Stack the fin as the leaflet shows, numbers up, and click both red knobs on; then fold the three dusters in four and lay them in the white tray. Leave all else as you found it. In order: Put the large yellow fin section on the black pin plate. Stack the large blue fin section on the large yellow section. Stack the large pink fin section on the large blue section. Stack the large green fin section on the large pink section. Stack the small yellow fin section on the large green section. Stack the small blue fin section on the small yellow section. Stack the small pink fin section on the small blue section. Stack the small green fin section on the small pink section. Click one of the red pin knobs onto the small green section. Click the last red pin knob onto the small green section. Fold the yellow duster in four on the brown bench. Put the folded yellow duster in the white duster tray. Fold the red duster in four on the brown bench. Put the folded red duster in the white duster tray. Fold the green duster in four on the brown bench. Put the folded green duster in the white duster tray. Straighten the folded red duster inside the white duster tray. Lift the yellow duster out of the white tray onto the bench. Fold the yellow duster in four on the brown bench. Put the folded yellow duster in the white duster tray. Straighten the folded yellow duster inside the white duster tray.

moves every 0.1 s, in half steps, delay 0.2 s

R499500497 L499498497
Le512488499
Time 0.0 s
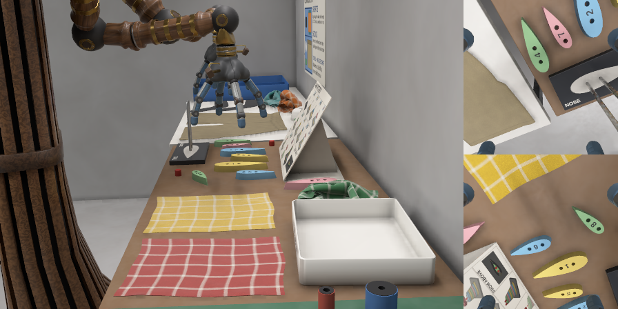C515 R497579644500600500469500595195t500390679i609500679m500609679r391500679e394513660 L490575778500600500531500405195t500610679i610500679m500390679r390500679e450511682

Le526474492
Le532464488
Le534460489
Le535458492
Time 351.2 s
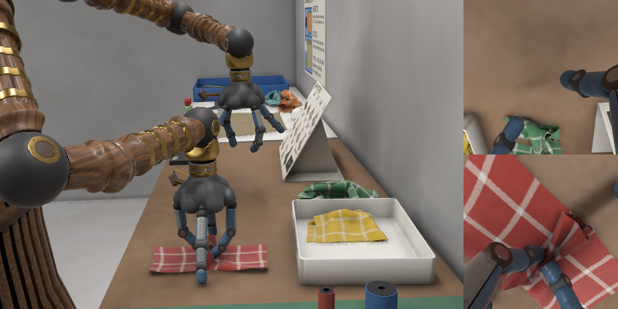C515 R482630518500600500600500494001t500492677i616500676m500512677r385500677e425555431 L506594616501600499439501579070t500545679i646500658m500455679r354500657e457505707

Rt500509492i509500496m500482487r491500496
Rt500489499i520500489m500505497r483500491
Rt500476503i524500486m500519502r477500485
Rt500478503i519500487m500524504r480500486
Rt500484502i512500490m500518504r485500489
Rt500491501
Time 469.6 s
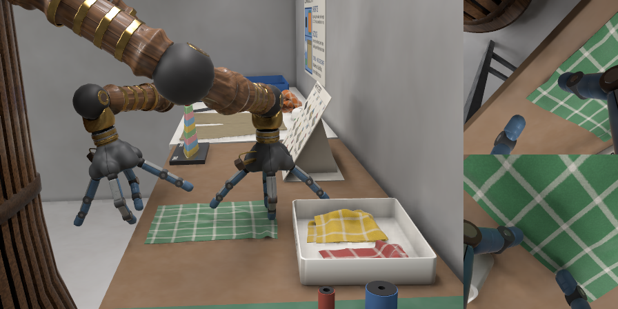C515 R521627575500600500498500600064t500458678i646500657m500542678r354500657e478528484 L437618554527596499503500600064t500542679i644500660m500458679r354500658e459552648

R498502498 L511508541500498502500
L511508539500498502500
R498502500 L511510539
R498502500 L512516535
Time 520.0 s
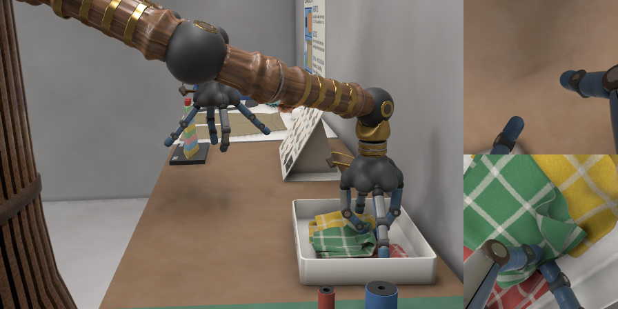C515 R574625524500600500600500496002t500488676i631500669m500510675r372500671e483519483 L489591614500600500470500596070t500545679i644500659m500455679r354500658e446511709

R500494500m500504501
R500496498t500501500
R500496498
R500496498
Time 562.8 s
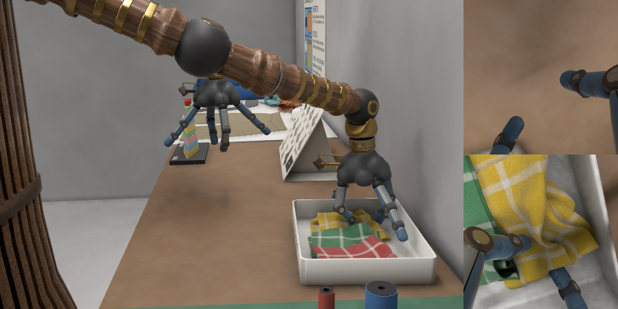C515 R577628547507600500595493531036t500472678i646500657m500528679r354500657e485518503 L489591614500600500470500596070t500545679i644500659m500455679r354500658e446511709

Rt500505500m500494500
Rt500505500m500494499
Rt500504500m500494499
Rt500504501m500494500
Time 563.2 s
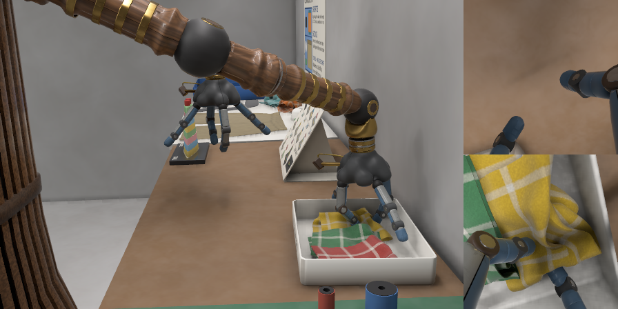C515 R577628547507600500595493531024t500478678i646500657m500522679r354500657e485518503 L489591614500600500470500596070t500545679i644500659m500455679r354500658e446511709

Rt500504500
Rt500504500m500495500
Rt500505500m500494499
Rm500494499
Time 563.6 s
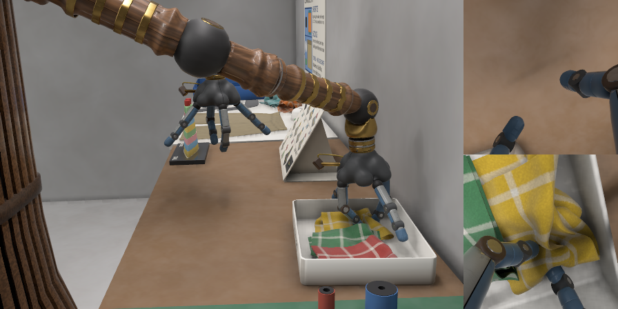C515 R577628547507600500595493531013t500484679i646500657m500517679r354500657e485519502 L489591614500600500470500596070t500545679i644500659m500455679r354500658e446511709

Rt500504500m500494499
Rt500505500m500493499
Rt500503500m500493499
Rt500499500m500490500
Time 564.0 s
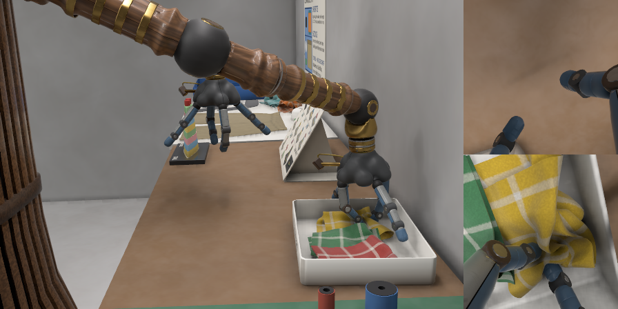C515 R577628547507600500595493531006t500488679i646500657m500513680r354500657e485519502 L489591614500600500470500596070t500545679i644500659m500455679r354500658e446511709

Rt500507496i499500501m500487493r500500501
Rt500518490i493500506m500474482r503500503
Rt500527483m500465471r508500506
Rt500527482i492500506m501461469r507500506
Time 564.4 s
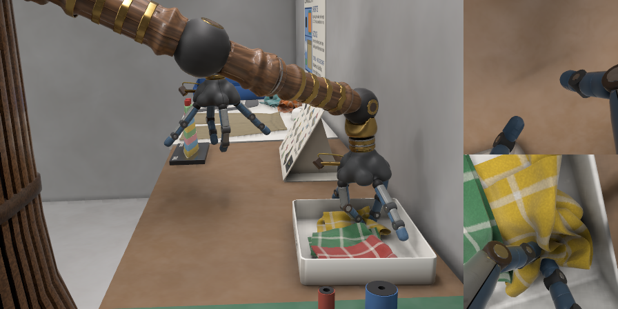C515 R577628547507600500595493531003t500488680i646500658m500510682r354500657e485518502 L489591614500600500470500596070t500545679i644500659m500455679r354500658e446510709

Rt500525483i492500506r508500506
Ri492500506r508500506
Ri492500505r508500506
Ri492500505r508500505
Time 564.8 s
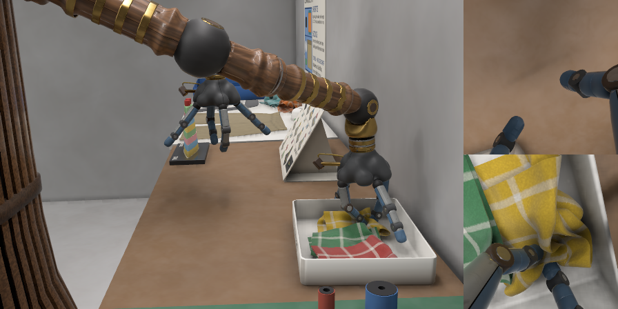C515 R577628547508600500595493531001t500491679i636500666m499511681r363500665e485518502 L489591614500600500470500596070t500545679i644500659m500455679r354500658e446511709

Ri492500505r508500505
Ri492500505r508500505
Ri491500505r508500505
Rr508500504
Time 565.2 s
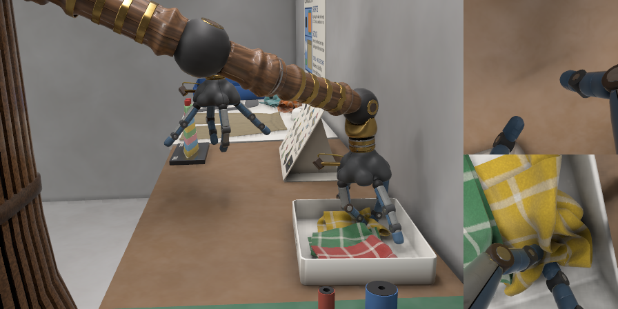C515 R577628547508600500595493531001t500491679i626500672m499511681r373500671e485518502 L489591614500600500470500596070t500545679i644500659m500455679r354500658e446511709

Ri495500502
Ri496500501
Ri497500501r503500501
hold
hold
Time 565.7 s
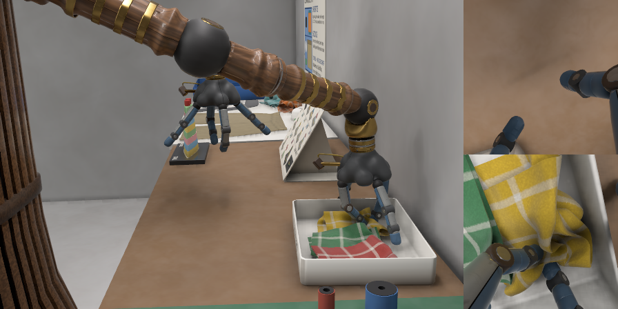C515 R577628547508600500595493531001t500491679i616500677m499511681r383500676e485518502 L489591614500600500470500596070t500545679i644500659m500455679r354500658e446511709

hold
R494500498
R494496500
R496492504
R498488506498502502500
R497484508
R497482508500500500500
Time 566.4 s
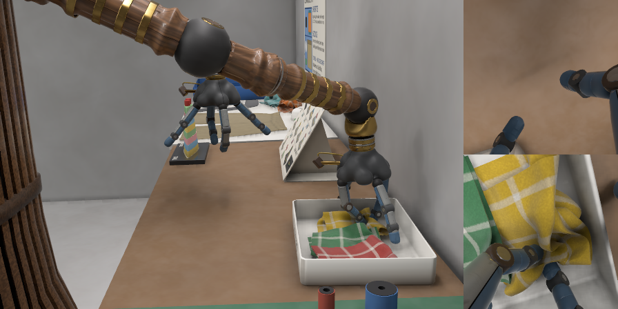C515 R577627547507600500595493530001t500491679i616500677m499511681r384500677e485518502 L489591614500600500470500596070t500545679i644500659m500455679r354500658e446511709

R496482506
R496482506
R497484508
R499484508
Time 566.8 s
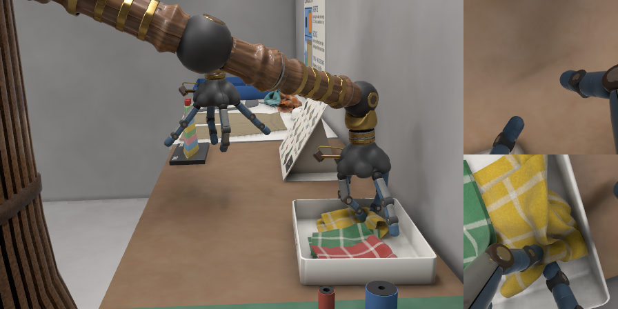C515 R577624550507600499595494530001t500491679i616500677m499511681r384500677e486517503 L489591614500600500470500596070t500545679i644500659m500455679r354500658e446510709

R497482508
R497482510e507484520
R497482508e508484523
R499482508e505490522
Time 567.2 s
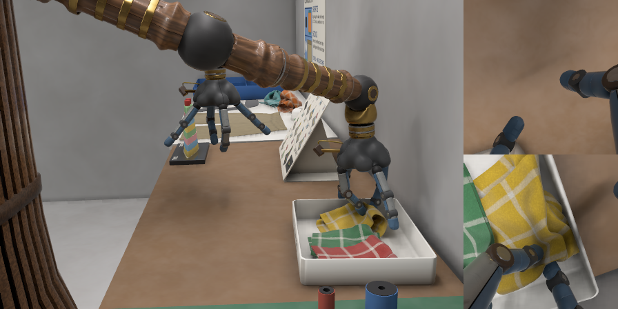C515 R578621552507600500595494530001t500491679i616500677m499511681r384500677e486515504 L489591614500600500470500596070t500545679i644500659m500455679r354500658e446510709

R497484508
R497482508
R497482508
R495482508
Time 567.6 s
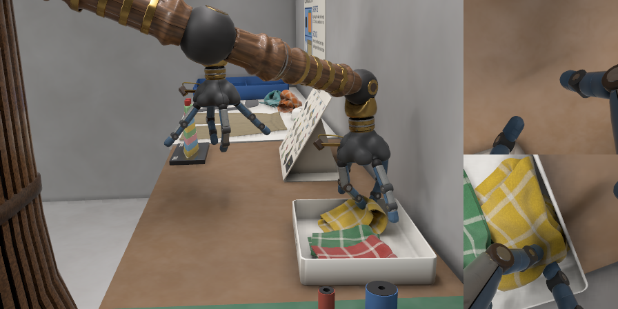C515 R578618554507600499595494530001t500491679i616500677m500511681r384500677e488513505 L489591614500600500470500596070t500545679i644500659m500455679r354500658e446511709

R495482508
R497484508
R497486508
R496488506
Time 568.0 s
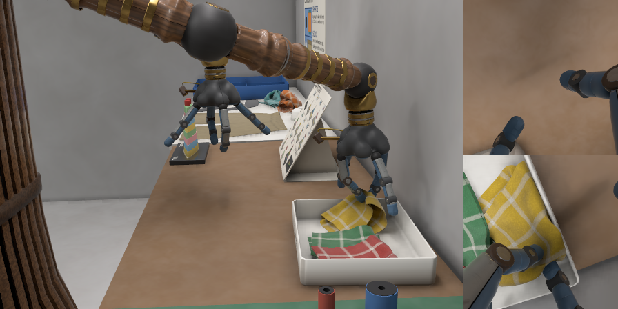C515 R579614557507600499595494530001t500491679i616500677m500511681r384500677e488512504 L489591614500600500470500596070t500545679i644500659m500455679r354500658e446510709

R496488504
R496490502
hold
R496496500
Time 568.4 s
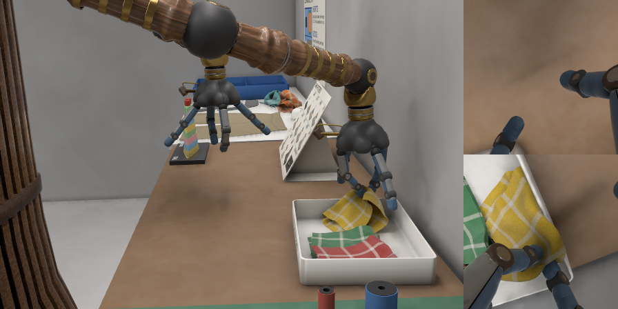C515 R579612558507600499595494530001t500491679i616500677m500511681r384500677e489510505 L489591614500600500470500596070t500545679i644500659m500455679r354500658e446510709

hold
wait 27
R496496498
R496494498
R494488498
